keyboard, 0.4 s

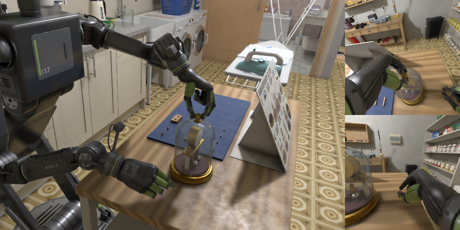R 20 534 593, 72 66 21, 60 -45 -66, 0, tips 15 37 124, 16 57 126, 6 44 75, -10 40 66, -21 39 59. L 100 387 732, 1 91 -41, -100 3 5, 14, tips 15 -31 124, 24 -59 125, 7 -60 125, -10 -43 56, -22 -42 51. Base. Camera 596, 3 47 88, 100 -6 0

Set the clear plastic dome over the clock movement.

L> r1 z7 thumb -3 25 6 index 2 -15 4 middle 1 -12 4
